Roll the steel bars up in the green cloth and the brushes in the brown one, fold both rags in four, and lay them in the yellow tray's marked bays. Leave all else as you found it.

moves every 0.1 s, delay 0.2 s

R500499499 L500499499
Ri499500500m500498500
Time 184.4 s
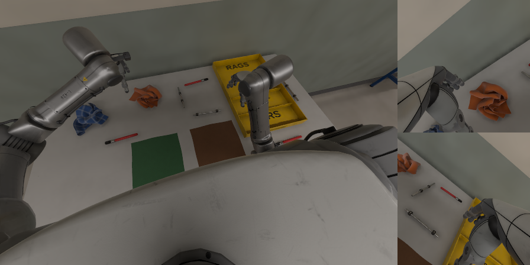C564 R542620356500600500469500595104t509490633i525612635m507613635r489613631e571638285 L419608367500600500531500405104t509510633i525388635m507387635r489387631e372586278

Ri497500500m499479498r500489501
Ri494500500m498453484r499455493
Ri493500499m500441458r499437468
Rm501457454r500445443
Rm502481466r501474449
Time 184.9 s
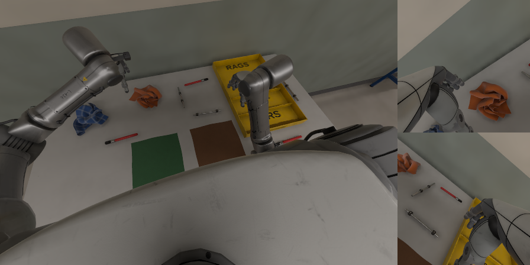C564 R542620356500600500469500595083t509490633i519612635m505566619r488569623e571638285 L419608367500600500531500405104t509510633i525388635m507387635r489387631e372586278

Rr501494475
Rm500499493r501499493
Rm500500495r501501497
hold
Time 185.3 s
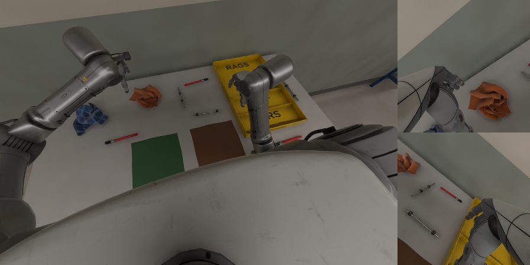C564 R542620356500600500469500595073t509490633i517612634m507547584r489543575e571638286 L419608367500600500531500405104t509510633i525388635m507387635r489387631e372586278

Rr500501498 Li499500500m500503500
Li497500500m499521497r499514501
Li494500500m499551481r499542493
Li493500500m500559454r500565465
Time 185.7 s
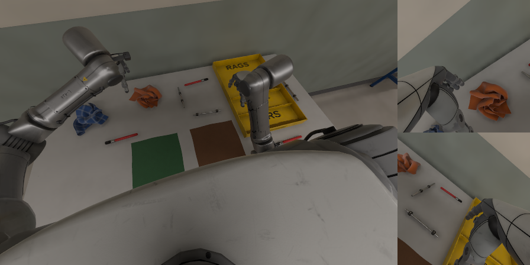C564 R542620356500600500469500595073t509490633i517612634m507547581r489544572e571638286 L419608367500600500531500405103t509510633i524387635m506393635r488390632e372586278

Lm501541451r501554446
Lm501516465r502527452
Lm501503487
Lm500501496r501501492
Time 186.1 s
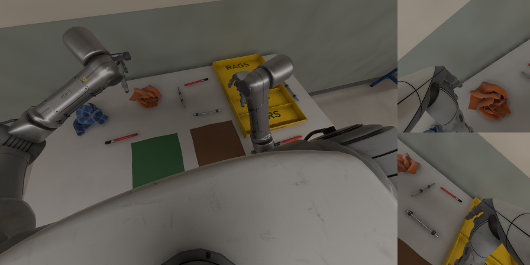C564 R542620356500600500469500595073t509490633i517612634m507547581r489544572e571638286 L419608367500600500531500405073t509510633i517389635m506452584r489457582e372586278

Lr500499495
R501499499t500503501i499495502 Lt500497500i499501500
R506500501500502500500t501506501i499490502 L503500500500502500500t501494501i499505501
R513501504500505500500t502509500i500487501 L505502501500504500500t501491500i499507500
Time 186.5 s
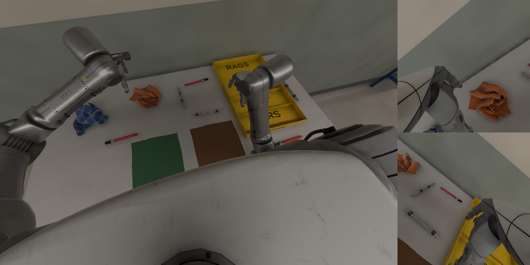C564 R542620356500600500469500595073t509490633i517612634m507547581r489544572e571638286 L419608367500600500531500405071t509509633i517390635m506453581r489457572e372586278

R523502509500509500500t502511500i500488500 L509505503500507500500t502490500i500507499
R532502513500512500500t502510500i500491498 L512507505500510500500t502489500i500506499
R538503516500514500500t502510498i500491495 L515508506501513500500t502489497i500507499
R541504517501516500500t502510495i500491492 L515508507501514500500t502489494i500508497
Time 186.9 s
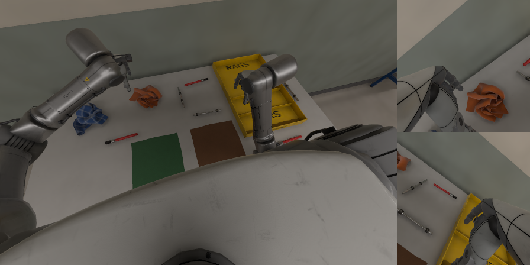C564 R551621360500600499480501598052t511503634i516596635m507547581r489544572e574638285 L423610369500600499522499402054t511497634i516401635m506453581r489456571e373586279

R542503517501517499500t502510492i500491490 L515509506500514500500t502490491i500510493
R543503517501517499500t502510490i500491493 L515509506500513500500t502490491i500510490
R542503517500517499500t502510493i501490496 L516509507501513499500t502490494i500510491
R542504517500517499500t502509496i501490499 L516509507501514499500t502491497i501509495
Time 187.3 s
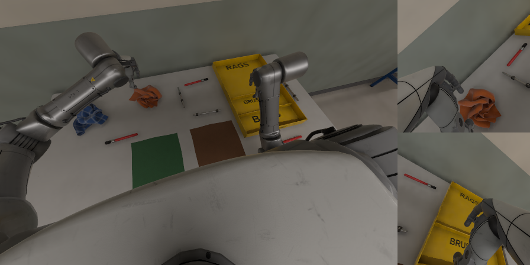C564 R568622368499600500503500600033t514516626i516583625m507547581r489544572e578636286 L429614372499600499502499400034t514484625i516413629m506453581r489456571e375587280

R542503518501517499500t501507499i501494500 L515509506500514500500t501494499i501510498
R542503518501516499500i501495500 L515509506500514500500i501506500
R542503517501516499500t500504500i500497500 L516509507501514499500t500498500i500505500
R542503517501517499500t501504500 L516509507501514499500t500497500i500504500
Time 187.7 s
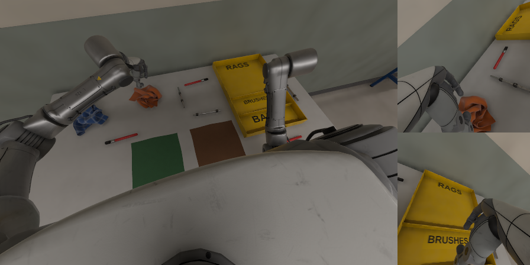C564 R586624375499600499527501596019t515525622i518574624m507547580r489544572e582634289 L436618375499600500481499402020t515475622i517425624m506453581r489456571e377587282

R542503517501517499500t500501499i501494498m500500499r500500499 L515509506500513500500t500499500i500503500
R542503518501517499500t500501500i500499500m500501500r500500499 L514509506500513500500t500499499i501507498m500500499r500500499
R542503518500516499500t500502500i500501500r500499500 L515509507500514499500t500499500i500501500m500499500r500501500
R541503517500516499500m500500501r500500501 L515509507501514499500i500501500r500501500
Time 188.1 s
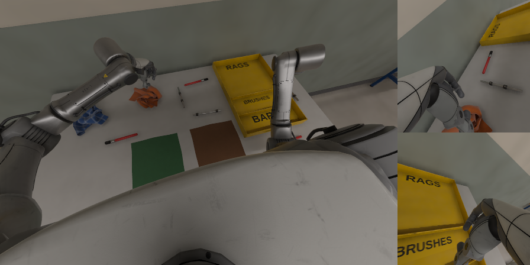C564 R604626383499600500549501587014t516528622i518569623m507547580r489544571e585631295 L442623378499600500462499407016t516473622i518428624m506454580r489456571e380587286

R541503517501517499500 L515509506501514499500t500494499i500504498m500499499r500500499
R539504516501516499500 L515510506500514500500t500499500i500499500m500500501r500499500
R535505515501515499500 L516511506500514500500t500499500m500500501
R532509514501514499500 L516513507500515499500m500500501r500500501
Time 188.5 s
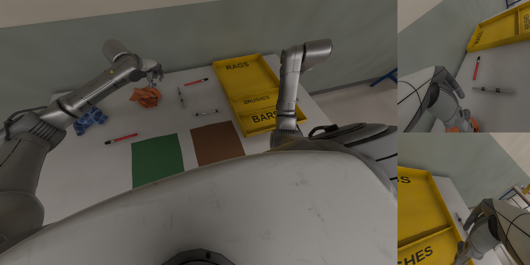C564 R621628391499600500568501573014t516530622i518572624m507547581r489543572e588626302 L449627382500600500444500417011t516470621i518431622m507453579r489457570e383586290

R528511513501513498500 L517514507501516499500
R525513512500513498500 L517515507501516500500
R523513511500512499500 L517516506500516500500
R523514511501512499500 L517516507500516500500
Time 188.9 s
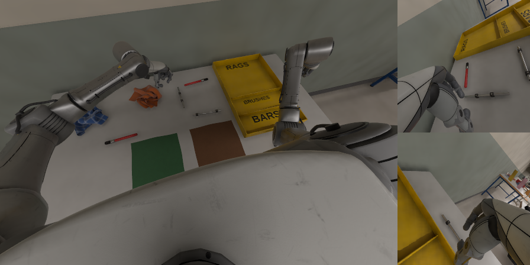C565 R634633397499600499581501559013t516530622i518572624m507547581r489543572e590622307 L456634385500600500426500432014t516471622i518428624m507453580r489457571e389585295

R523514511501512499500 L517516507500516500500
R523513511501512499500 L518516507500516500500
R522512511501511499500 L517515506500515500500
R521512509500510499500 L516514506501514500500
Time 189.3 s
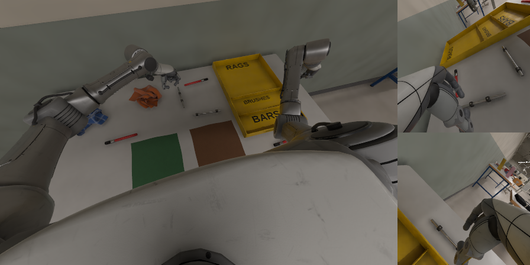C565 R644639402499600500590501544013t516530622i518572624m507547581r489543572e591617313 L464641389500600500413499451014t516471622i518428624m507453580r489457571e399584301

R516509507500508499500 L512510505501512499500
R511506505501506499500 L509507502500509500500
R505502502501504499500 L504503500500505500500
R502500500 L501500499
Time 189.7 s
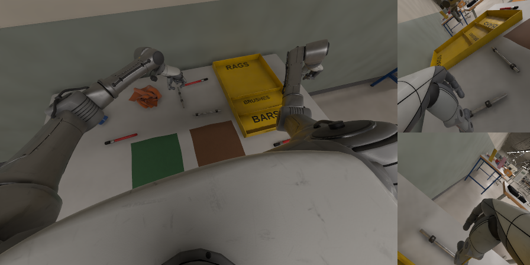C565 R651644405499600500595501533013t516530622i518572624m507547581r489543572e591612318 L469646391500600500405500468014t516471622i518428624m507453580r489457571e409583306

hold
hold
hold
hold
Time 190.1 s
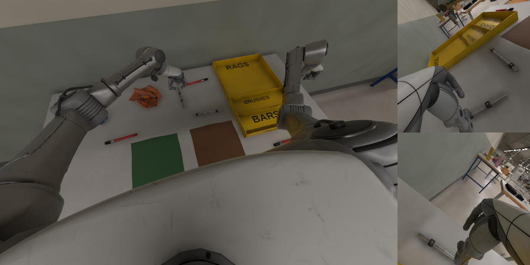C565 R652644406500600500595500531013t516530622i518572624m507547581r489543572e592612318 L469647391500600500405500469014t516471622i518428624m507453580r489457571e411583306

R499498498
R498497498 L499498497
hold
hold
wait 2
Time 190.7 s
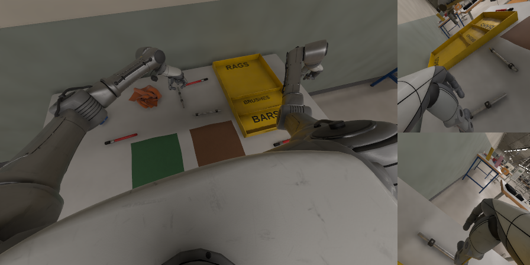C565 R651644406500600500595500531013t516530622i518572624m507547581r489543572e592612318 L469646391500600500405500469014t516471622i518428624m507453580r489457571e410583306

R499503498 L500502498
R497508496 L501507498
R495516495500501500500 L502513497500501500500
R494521495500502500500 L502517497
R493524495500503500500 L502520498501502500500e515504503
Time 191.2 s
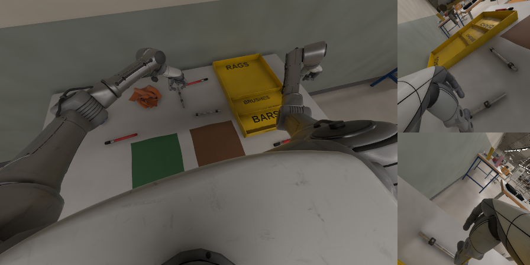C565 R651647405500600500595500531013t516530622i518572624m507547581r489543572e591613317 L470649391500600500405500469014t516471622i518428624m507453580r489457571e412585306

R493523495 L502520498
R495519496 L501516498500501500500
R497515497 L501514497
R499511498 L500511498
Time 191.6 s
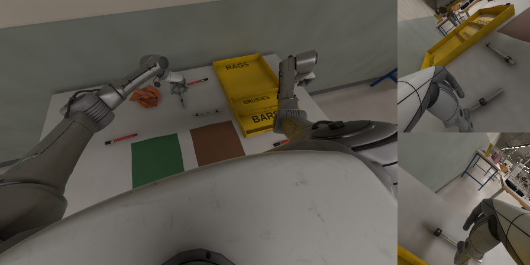C565 R648657403500600500596500528013t516530622i518572624m507547581r489543572e588616315 L471657391500600500404500471014t516471622i518428624m507453580r489457571e416587306

R499510498500501500500 L500510498
R499509498 L500508498
R499507499 L499507498
R499505499 L499505498
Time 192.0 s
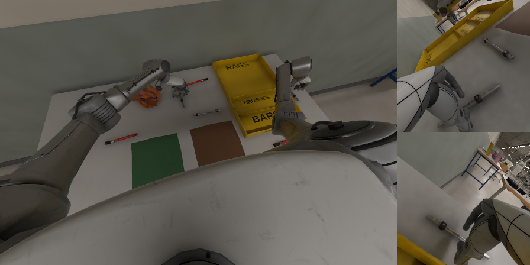C565 R648663403500600500596500527013t516530622i518572624m507547581r489543572e588617315 L471663391500600500404500472014t516471622i518428624m507453580r489457571e420589306

R499502499 L500503498
R500501498 L500501498
hold
hold
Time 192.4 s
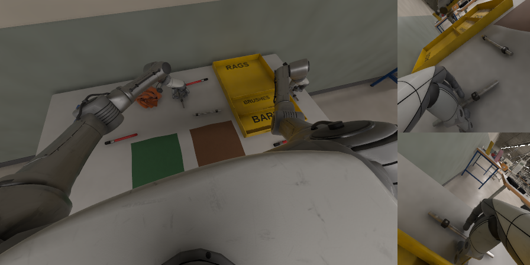C565 R648665403500600500596500527013t516530622i518572623m507547581r489543572e587617315 L471665391500600500404500472014t516471622i518428623m507453580r489457571e421590306

hold
Rt501503500i500497501 Lt500497500i500503500
Rt501505500i500496501 Lt500496500i500504500
Lt500496500
Rt501505500i501495500 Lt501496500i501504500
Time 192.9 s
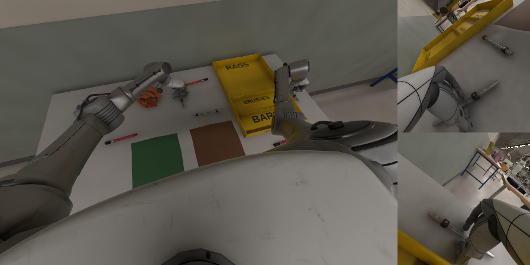C565 R648665403500600500596500527010t517532622i518570624m507547581r489543572e588617315 L471665391500600500404500472011t517469622i518430623m507453580r489457571e421590307

Rt501505500i501495500 Lt501496500i501504500
R498500499t501505500 Lt501496500i501504500
Rt501505500i500496500 Lt501496500i500504500
Rt501505500i500496500 Lt501496501i500504501
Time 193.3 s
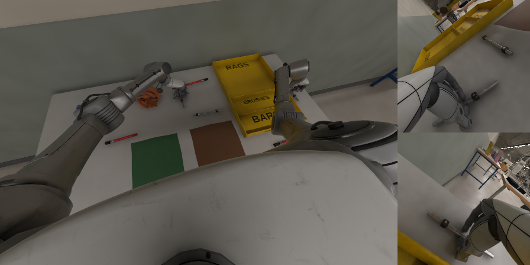C565 R648665403500600500596500527002t518538622i519565623m507547580r489543572e587617315 L471665391500600500404500472004t517464622i519434623m507453580r489457571e421590307

Rt500499500i500496500 Lt501496501i500504501
Rt500501500i500501500 Lt500501500i500504500
Rt500503499i500498499m500500499r500500499 Li501505500
Rt501507498i501495498m500500496r500500497 Lt500497499i500502499
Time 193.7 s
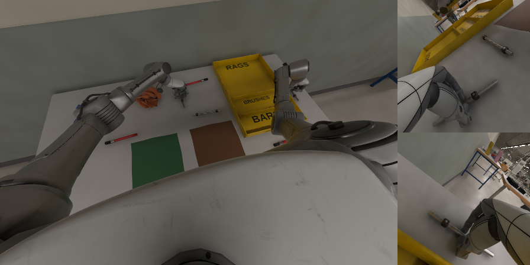C564 R648665404500600500596500527000t518540622i519563623m507547580r489543572e587617315 L471665391500600500404500472000t518461623i519438624m507453580r489457571e421590307

Lt501492498i501504498m500500498r500500498
Rt500505498m500500496r500500497 Lt501490498i500504498m500500496r500500497
Rt500505498m500500497r500500497 Lt501493498i501505498r500500497
Rt500505498m500500497r500500497 Lm500500497r500500497
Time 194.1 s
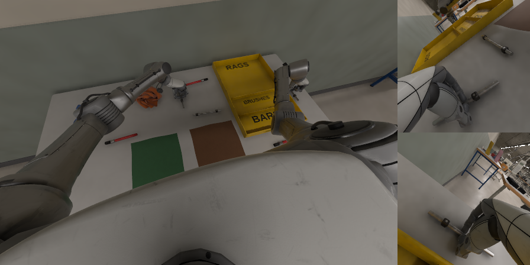C565 R648665403500600500596500527000t518542622i519562623m507547576r489544569e587617315 L471665391500600500404500472000t518460622i519439623m507453578r489457570e421590307

Rt500505498m500500497r500500497 Lm500500497r500500497
Lt500494498m500500497r500500497
Rt500505498m500500497r500501497
L500498498t500494498m500500497r500499497
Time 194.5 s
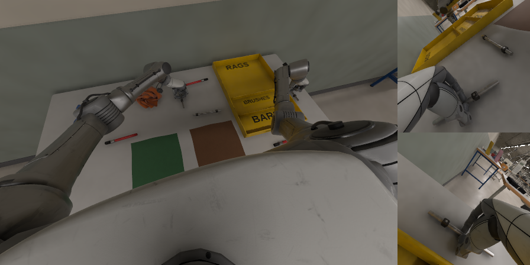C565 R648665403500600500596500527000t518542622i519562623m507547573r489544565e587617315 L471665391500600500404500472000t518459622i520439623m507453574r489457566e421590307

R499497499t500505498m500500497r500501497 L500497498
R499495499 L499495498t500494498m500500497r500499497
R500492499t500505499m500501498r500501498 L499493498t500494498m500500497r500499497
R500490498 L500490498
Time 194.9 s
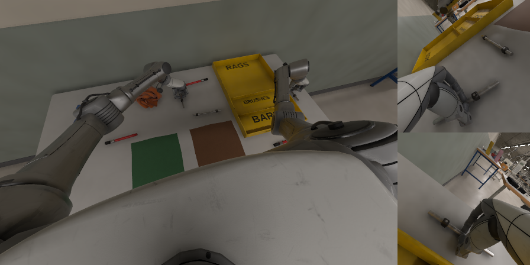C565 R648665403500600500596500527000t518542622i519562623m507547570r489545562e587617315 L471665391500600500404500471000t518459622i520439624m507453571r489456563e420589306

R500489498e504498501 L500489498
R499489498t500506498i500494498m500501499r500501499e504498501 L499489498t500494498m500499499r500498499
R500488499 L499489498
R499488499 L499489498
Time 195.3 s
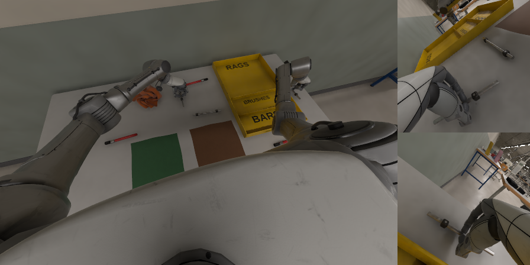C565 R648661403500600500596500527000t518542622i519562624m507548568r489546561e589617314 L471661391500600500404500472000t518459622i520439624m507453569r489454560e418588306

R499489499 L499490498
R499490498 L499490498
R499490499 L500490498
R499492498 L499492498
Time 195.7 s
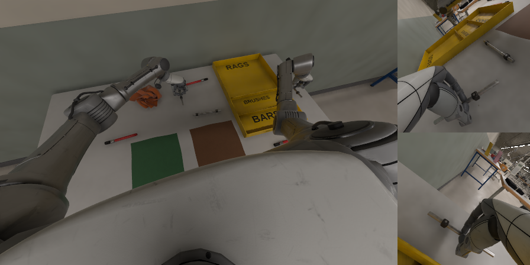C565 R648657403500600500596500527000t518542622i519562624m507549568r489546560e589616315 L471657390500600500404500472000t518459622i520439624m507452568r489453560e416587306

R499493499 L500494498
Rt500506498i501494497 L500496498
L500497498
R500498498
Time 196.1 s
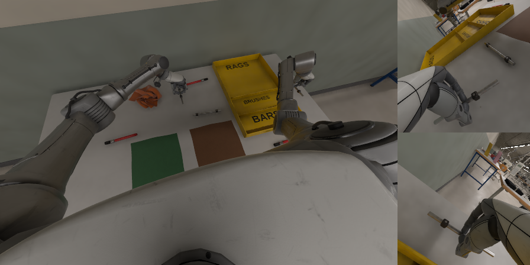C565 R648655403500600500596500527000t518542622i519562624m507549568r489546560e589616315 L471655391500600500404500472000t518459622i520439624m507452568r489453560e415587306

hold
hold
hold
R499495499t500506498 L499496498
R499491499t500506498 L499493498
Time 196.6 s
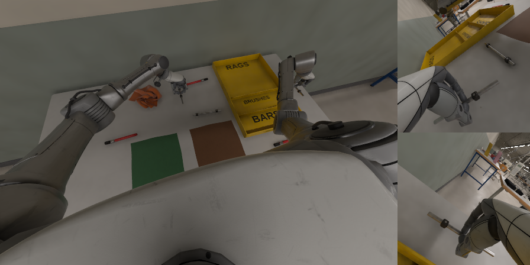C565 R648655403500600500596500527000t518542623i519562624m507549568r489546560e589616315 L471655391500600500404500472000t518459622i520439624m507452568r489453560e415587306

R499485499t500506498 L499488498
R499481498t500506498 L500485498
R499479498t500506498 L499484498e498490504
R500480498t499506498 L499485498
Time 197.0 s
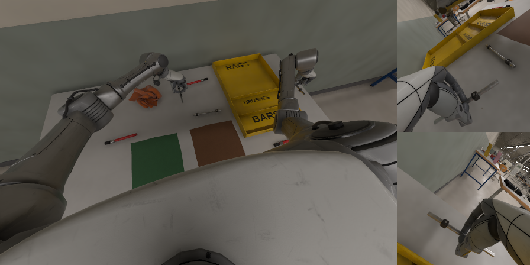C565 R648651403500600500596500527000t518542623i519562624m507549568r489546560e589615315 L471651390500600500404500472000t518459622i520439624m507452568r489453560e413585306

R500484499t499506498 L500487499t500494498
R500488499t499506498 L500491499t500494498
R499493499t499506498 L499494498t500494498
R499496499t499506498 L499497498t500494498
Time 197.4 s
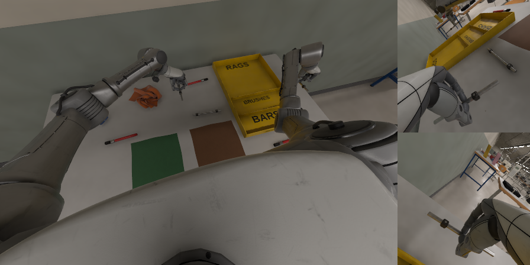C565 R648645403500600500596500527000t518542623i519562624m507549568r489546560e590614316 L471647391500600500404500472000t518459623i520439624m507452568r489453560e411583307

Rt499506497i501493497 Lt500494498
Rt499506497 Lt500494498
Rt499506497 Lt500495498 B499500500
Rt499506498i501494497 Lt500495498 B491500500
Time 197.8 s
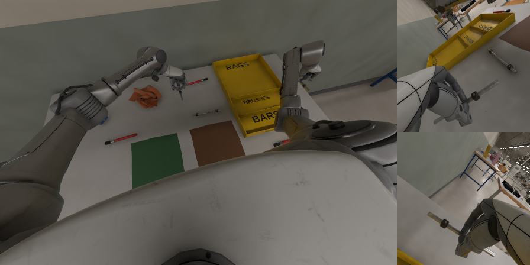C565 R648644403500600500596500527000t518542623i519562624m507549568r489546560e590614317 L471646391500600500404500472000t518459623i520439624m507452568r489453560e411583307

Rt499506498 Lt500494498 B476500500
R500497495501500500500t499506498 Lt500494498 B461500500
R501495493t499506497 Lt500494498 B451500500
Rt499506497 Lt500494498 B447500500
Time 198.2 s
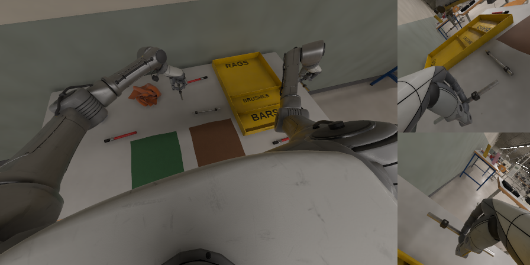C565 R649645402500600499596500527000t518542623i519562624m507549568r489546560e591614313 L472647389500600499404500472000t518459623i520439624m507452568r489453560e411582304

Rt499506498 Lt500494498 B450500500
Rt499506498 L499501502500500500500t500494498 B460500500
Rt499506498 Lt500495498 B477500500
Rt499506497 Lt500495498
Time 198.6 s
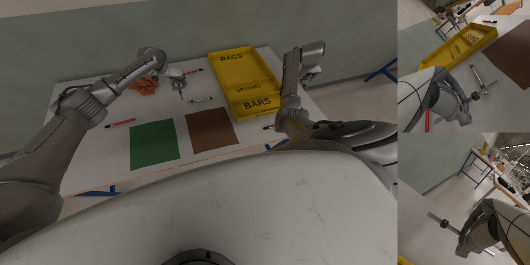C564 R648644404500600501596500527000t518542623i519562624m507549568r489546560e589614319 L471646392500600500404500472000t518459623i520439624m507452568r489453560e411583309

Rt499506497 Lt500494498
Rt499506498 L498500500t500494498
Rt499506498 Lt500494498
Rt499506498 Lt500494498
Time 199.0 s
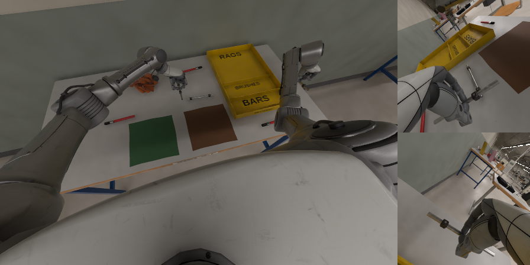C565 R648645403500600500596500527000t518542622i519561624m507549568r489546560e590614316 L471647390500600500404500472000t518459623i520439624m507452568r489453560e412582306

Rt499506498 Lt500494498
Rt499506498 Lt499494498
Rt499506498 Lt499494498
Rt499506497 Lt499494498
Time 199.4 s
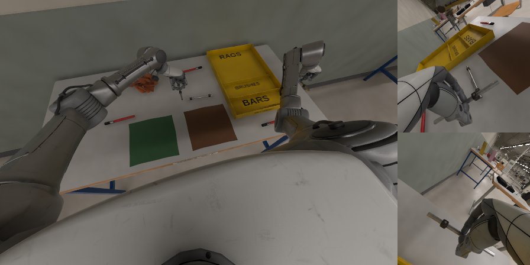C564 R648644403500600500596500527000t518542623i519561624m507549568r489546560e590614317 L471646391500600500404500472000t518459623i520439624m507452568r489453560e411583307

Rt499506497 Lt499494498
Rt499506497 L499498497t499494497
R495498496500498500500t499506498 L497498494500498500500t499494497
R489498494500495500500t499506498 L495499490500495500500t499494498
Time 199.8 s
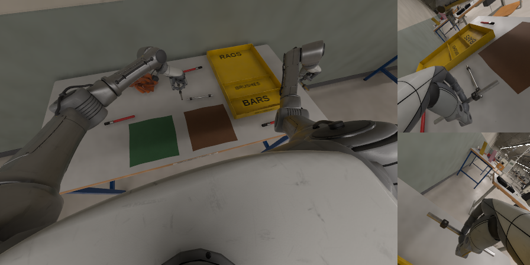C565 R648644403500600500596500527000t518542622i519561624m507549568r489546560e590614316 L471646390500600500404500472000t518459623i520439624m507452568r489453560e411583307

R482497491500492500500t499506498 L493499485500492500500t499495498
R477496488500489500500t499506498 L490498479500489500500t499495498
R473497487500487500500t499506498 L489498475500487500500t499494498
R471497486500486500500t499506498 L489499474500487499500t499494498
